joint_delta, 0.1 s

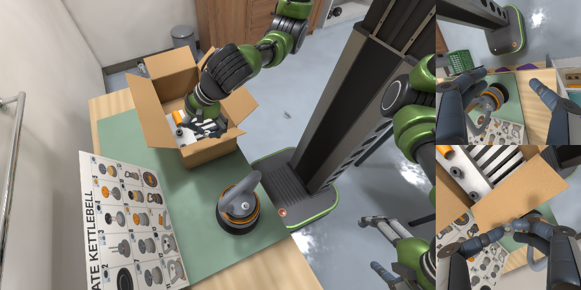R joints -33 5 106 -34 -90 -123, 481 -31 277, 0 2 -100, -87 50 1, 12, tips 0 -15 129, 12 13 131, -12 14 131. L joints 46 -14 125 -6 -97 -157, 264 391 263, -15 -40 -90, 30 85 -43, 70, tips 0 44 145, 12 -43 147, -12 -43 147. Torso joints 780. Base. Camera 575 333 776, -18 -52 -83, -92 40 -5

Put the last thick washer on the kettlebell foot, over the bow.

R485495502554565430488t500502499i500498499m500497499 L500500500500500500501t500500500i500500500m500500500 B500500500
